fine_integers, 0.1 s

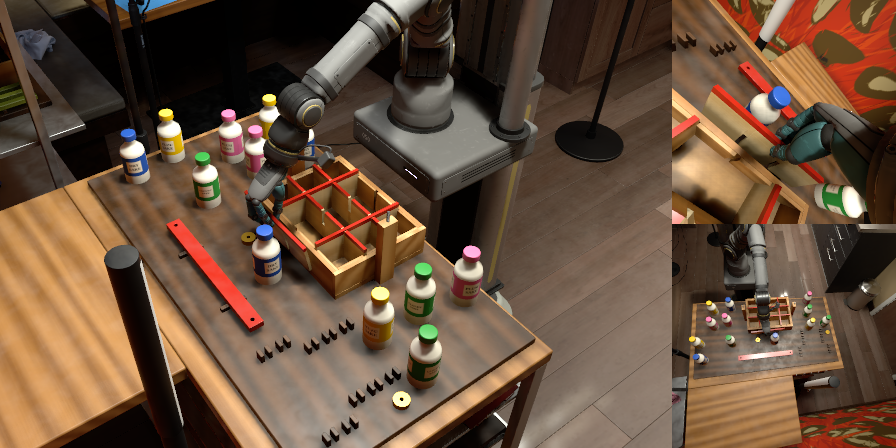R 532 139 105, -14 0 -99, 99 1 -14, 2, tips 13 32 105, 20 46 106, 6 47 106. Base. Camera 992 979 977, -43 -59 -68, -81 58 0
53250,13902,10462,-21423,-21547,1506,208,1258,3181,10485,1988,4615,10622,595,4682,10585,0,0,0

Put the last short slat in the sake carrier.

52658,14021,16522,-20843,-22277,1544,0,1357,3974,10253,1892,4174,10480,472,4364,10479,4,10,1
